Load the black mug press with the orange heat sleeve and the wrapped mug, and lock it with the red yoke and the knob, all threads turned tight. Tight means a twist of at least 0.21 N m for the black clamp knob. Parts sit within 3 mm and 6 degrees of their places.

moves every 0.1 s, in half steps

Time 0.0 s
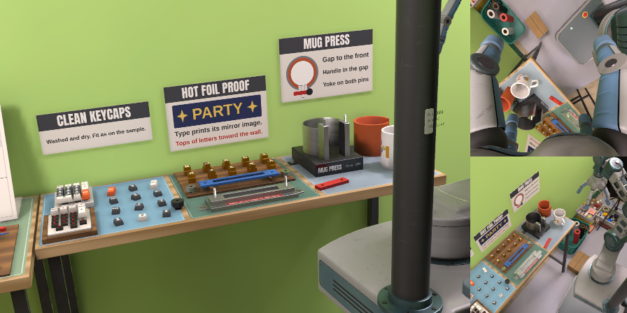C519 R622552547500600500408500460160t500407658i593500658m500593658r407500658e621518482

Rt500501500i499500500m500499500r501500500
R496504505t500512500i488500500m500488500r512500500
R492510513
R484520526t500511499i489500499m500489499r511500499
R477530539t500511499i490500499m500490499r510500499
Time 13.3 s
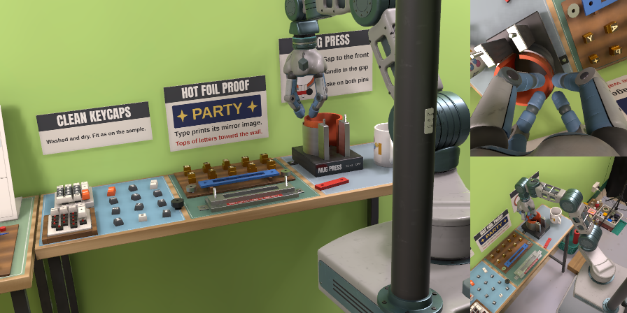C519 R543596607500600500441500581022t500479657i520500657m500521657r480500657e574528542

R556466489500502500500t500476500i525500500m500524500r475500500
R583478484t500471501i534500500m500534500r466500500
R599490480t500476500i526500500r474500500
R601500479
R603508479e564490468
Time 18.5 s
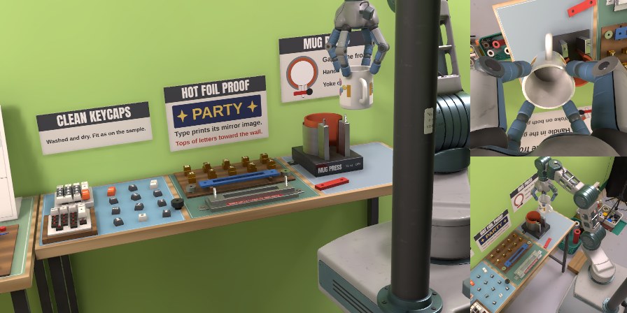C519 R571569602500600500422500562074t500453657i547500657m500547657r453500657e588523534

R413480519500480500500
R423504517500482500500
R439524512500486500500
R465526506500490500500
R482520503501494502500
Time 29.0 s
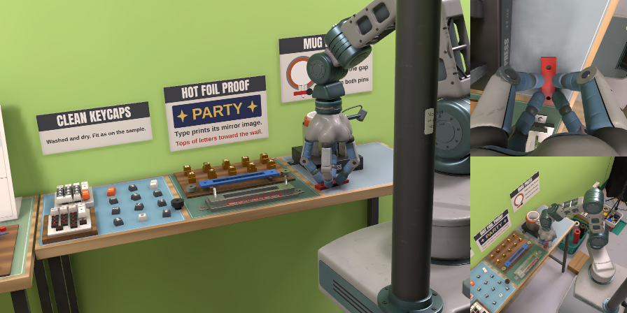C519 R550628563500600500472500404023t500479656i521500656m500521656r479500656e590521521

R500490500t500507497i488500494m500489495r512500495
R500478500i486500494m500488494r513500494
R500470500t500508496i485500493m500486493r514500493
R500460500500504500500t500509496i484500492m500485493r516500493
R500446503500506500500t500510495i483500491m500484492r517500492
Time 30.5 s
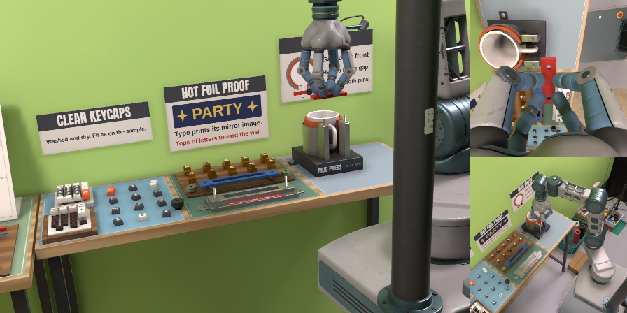C519 R551577579500600500453500412022t500479656i521500656m500520656r479500656e591519519

R501490522t500518490i471500482m500472483r528500483
R500498510t500519490i470500481m500471482r529500482
Rt500519489i469500480m500470481r530500481
Rt500520488i468500479m500470480r531500480
Rt500521488m500469479r532500479
R501502502i467500477m500468478r533500478
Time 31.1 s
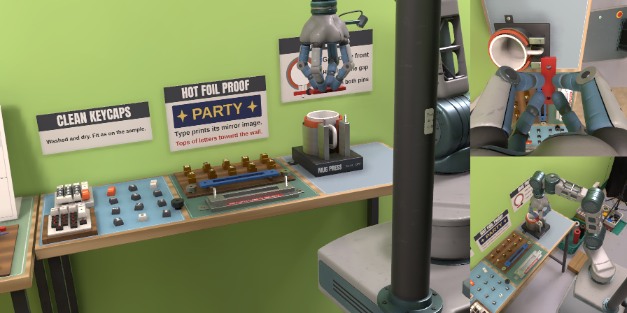C519 R551575582500600500452500412022t500479656i521500656m500520656r479500656e589519521

R504508505t500522487i466500476m500467477r534500477
R507518510t500523486i465500475m500466476r535500476
R514536519
R519550526
R520552525
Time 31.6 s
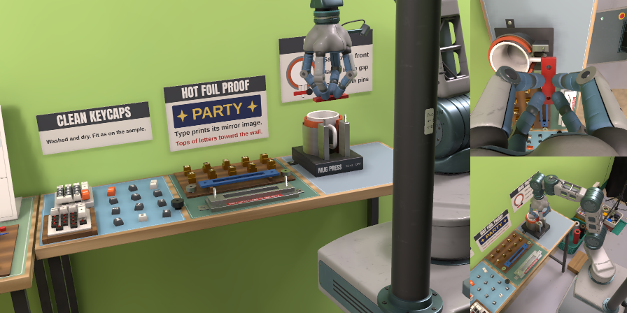C519 R554583585500600500452500412022t500479656i521500656m500520656r479500656e590520523

R516546518
R507536510
R502526503
hold
R500504500
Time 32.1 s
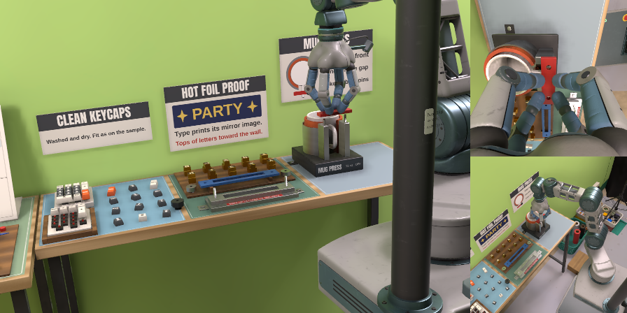C519 R556591588500600500452500412022t500479656i521500656m500520656r479500656e590521525

R500500500
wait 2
R500502500
R500508500
R500512500
R500514500
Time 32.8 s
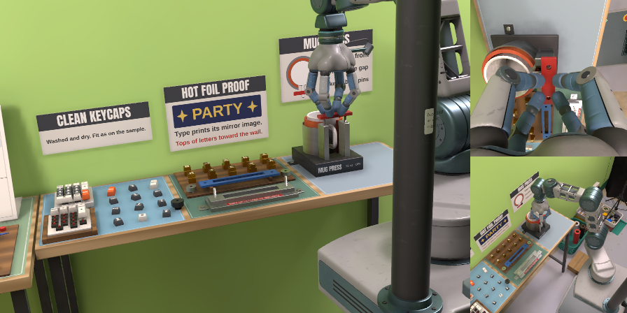C519 R556593588500600500452500412022t500479656i521500656m500520656r479500656e590521525

R498514501
R500516500
R500518500
R500516500
hold
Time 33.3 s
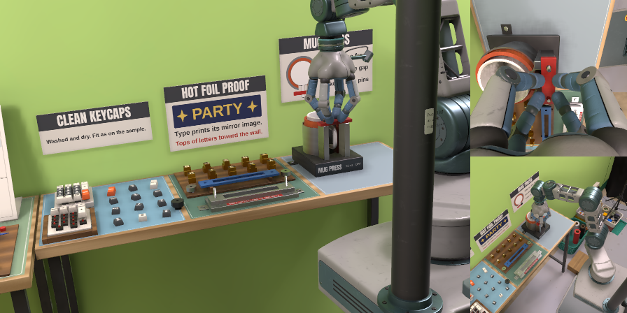C519 R556597588500600500452500412022t500479656i521500656m500520656r479500656e590521526

R499502498
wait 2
Rt500521488i468500478m500469479r532500479
Rt500510495i482500490m500482490r518500490
Rt500498500i500500499m500500499r501500499
Rt500494501i507500501m500507501r494500501
Rt500493502i508500502m500508502r493500502
Rt500493502i508500502m500508502r492500502
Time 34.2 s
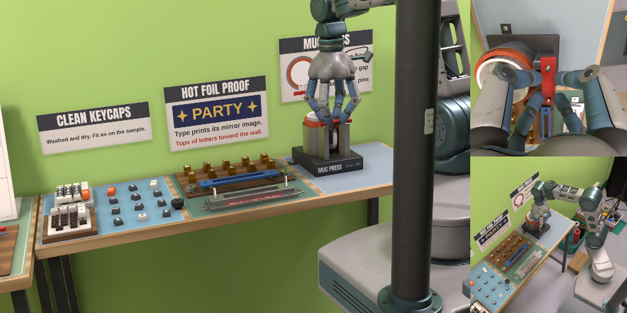C519 R556597588500600500452500412034t500473657i526500657m500526657r474500657e590521526

R500496500t500498501i503500501m500503501r496500501
R500484500r499500500
R498472501t500501500i499500500r501500500
R497460500
R481464491500496500500t500497500i502500500m500502500r498500500
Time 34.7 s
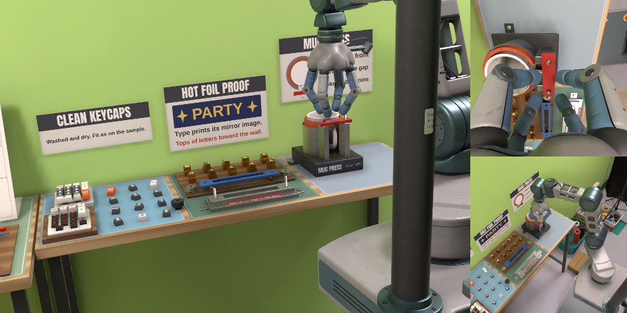C519 R555591588500600500452500412037t500472658i528500658m500528657r472500658e590521525

R455478479500490500500t500497500i503500500
R429496467500484500500m500502500
R415510461500482500500
R409520457500480500500
R408524456500480500500
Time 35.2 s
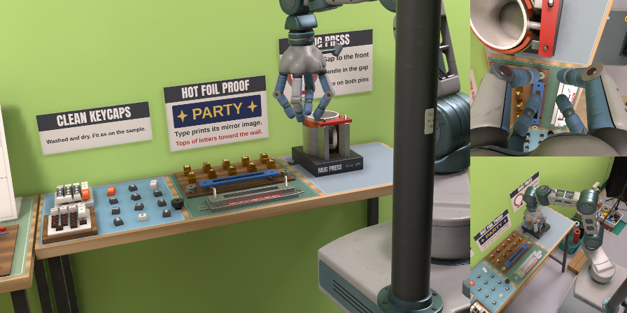C519 R536592578500600500466500406042t500469658i530500658m500530657r470500658e583520524

R408528456498480501500
R409528457498480501500
R409528457500480500500
R408530458501482502500
R408530456501482502500
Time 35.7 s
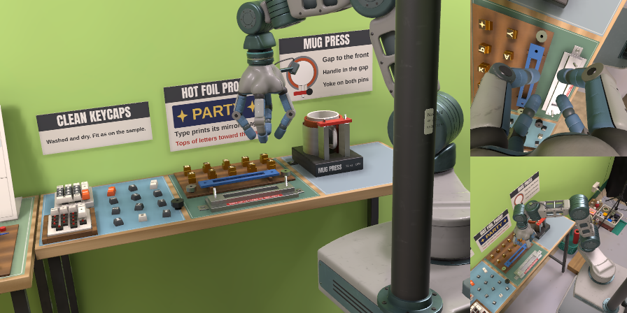C519 R511600567500600500483500401042t500469658i530500658m500530657r470500658e570522525

R409530457498480501500
R409532457498480501500
R411534459500480500500
R412532458501480502500
R411532459501480502500e434528501
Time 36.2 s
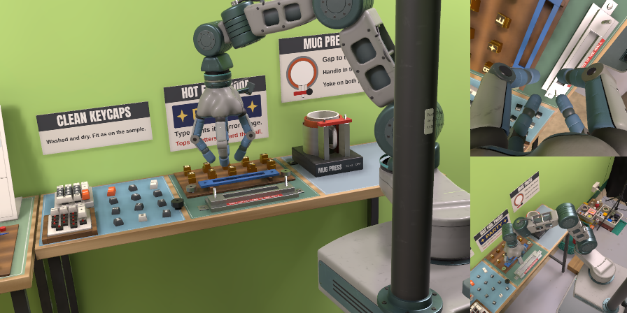C519 R488608555500600500501500400042t500469658i530500658m500530657r470500658e553526525

R412534458501482502500
R412536458500482500500
R416532460498482501500
R428528466498484501500
R448520476501488502500
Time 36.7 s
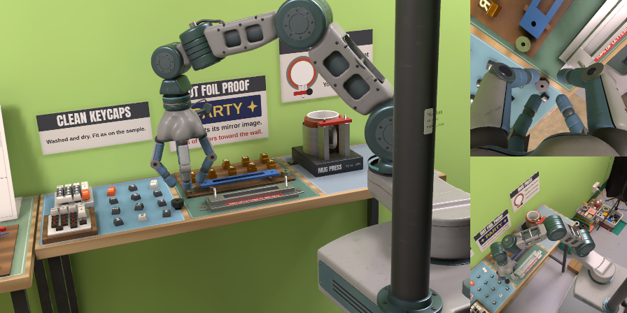C519 R467616545501600499517499401042t500469658i530500658m500530657r470500658e534534524

R465514483501492502500
R481508491
hold
R500500500
hold
hold
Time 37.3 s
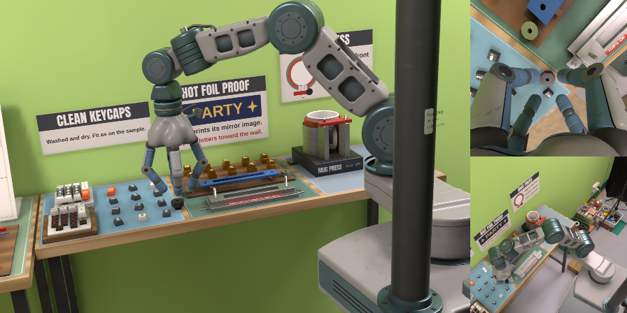C519 R463618543500600500519500402042t500469658i530500658m500530658r470500658e530536523

R498506501500498500500
R497514500
R496526498
R497532500
R500532500
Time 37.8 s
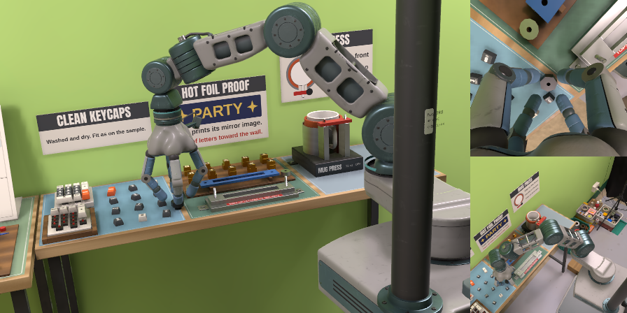C519 R462624543500600500520500402042t500469658i530500658m500530657r470500658e529537524

R500526500
R500518500
R500514500
hold
hold
